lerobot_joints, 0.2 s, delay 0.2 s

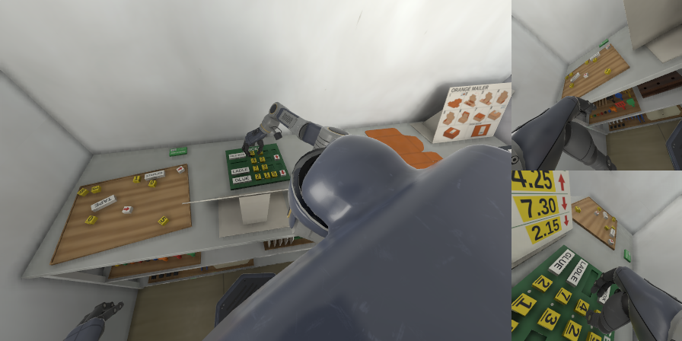R joints 67 68 -86 40 111 -72 -90, 500 -483 84, 0 0 -100, 59 81 0, 31, tips 15 24 124, 24 69 125, 7 70 125, -10 40 66, -22 39 60. L joints 23 -27 5 142 27 -88 -40, 280 210 153, 0 0 -100, -94 33 0, 96, tips 15 12 123, 21 -106 124, 4 -106 125, -13 -107 122, -28 -104 102. Torso joints 632. Base. Head -47 52. Camera 84 -57 706, 42 -45 -79, -73 -69 0
{"right_j1.pos": 66.8, "right_j2.pos": 68.0, "right_j3.pos": -85.6, "right_j4.pos": 39.9, "right_j5.pos": 110.6, "right_j6.pos": -72.4, "right_j7.pos": -90.0, "right_grip.pos": 32, "right_thumb_x.pos": 14.9, "right_thumb_y.pos": 23.8, "right_thumb_z.pos": 124.1, "right_index_x.pos": 24.0, "right_index_y.pos": 69.3, "right_index_z.pos": 125.2, "right_middle_x.pos": 6.6, "right_middle_y.pos": 69.9, "right_middle_z.pos": 124.8, "right_ring_x.pos": -10.1, "right_ring_y.pos": 40.0, "right_ring_z.pos": 65.7, "right_little_x.pos": -21.7, "right_little_y.pos": 38.8, "right_little_z.pos": 59.5, "left_j1.pos": 22.7, "left_j2.pos": -26.8, "left_j3.pos": 4.5, "left_j4.pos": 142.2, "left_j5.pos": 27.5, "left_j6.pos": -87.5, "left_j7.pos": -39.7, "left_grip.pos": 100, "left_thumb_x.pos": 15.0, "left_thumb_y.pos": 12.0, "left_thumb_z.pos": 123.1, "left_index_x.pos": 21.1, "left_index_y.pos": -105.7, "left_index_z.pos": 124.2, "left_middle_x.pos": 4.0, "left_middle_y.pos": -106.2, "left_middle_z.pos": 125.3, "left_ring_x.pos": -12.6, "left_ring_y.pos": -106.9, "left_ring_z.pos": 121.5, "left_little_x.pos": -28.2, "left_little_y.pos": -104.4, "left_little_z.pos": 102.2, "t1.pos": 632.0, "forward.pos": 0.0, "left.pos": 0.0, "turn_left.pos": 0.0, "pan.pos": -46.7, "tilt.pos": 52.0}

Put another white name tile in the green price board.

{"right_j1.pos": 67.0, "right_j2.pos": 68.1, "right_j3.pos": -85.8, "right_j4.pos": 41.0, "right_j5.pos": 110.2, "right_j6.pos": -72.0, "right_j7.pos": -89.1, "right_grip.pos": 32, "right_thumb_x.pos": 15.0, "right_thumb_y.pos": 23.6, "right_thumb_z.pos": 124.1, "right_index_x.pos": 24.0, "right_index_y.pos": 69.3, "right_index_z.pos": 125.2, "right_middle_x.pos": 6.6, "right_middle_y.pos": 70.0, "right_middle_z.pos": 124.8, "right_ring_x.pos": -10.2, "right_ring_y.pos": 39.8, "right_ring_z.pos": 66.2, "right_little_x.pos": -21.4, "right_little_y.pos": 38.8, "right_little_z.pos": 59.6, "left_j1.pos": 23.1, "left_j2.pos": -26.1, "left_j3.pos": 5.3, "left_j4.pos": 141.6, "left_j5.pos": 28.4, "left_j6.pos": -88.2, "left_j7.pos": -40.3, "left_grip.pos": 100, "left_thumb_x.pos": 15.0, "left_thumb_y.pos": 12.0, "left_thumb_z.pos": 123.1, "left_index_x.pos": 21.1, "left_index_y.pos": -105.7, "left_index_z.pos": 124.2, "left_middle_x.pos": 4.0, "left_middle_y.pos": -106.2, "left_middle_z.pos": 125.3, "left_ring_x.pos": -12.6, "left_ring_y.pos": -106.9, "left_ring_z.pos": 121.5, "left_little_x.pos": -28.2, "left_little_y.pos": -104.4, "left_little_z.pos": 102.2, "t1.pos": 632.0, "forward.pos": 29.4, "left.pos": 38.3, "turn_left.pos": -0.1, "pan.pos": -46.6, "tilt.pos": 52.0}
